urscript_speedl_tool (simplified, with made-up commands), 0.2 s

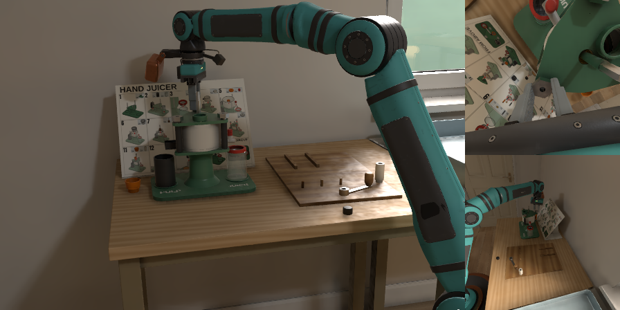R -117 279 1447, 0 100 0, -19 0 -98, 27. Camera 505, -1 29 96, 100 3 0

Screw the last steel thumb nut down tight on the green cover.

speedl(in_tool([0.000, 0.000, 0.000, 0.00, 0.00, 2.07]), a=5)
rq_move(214)
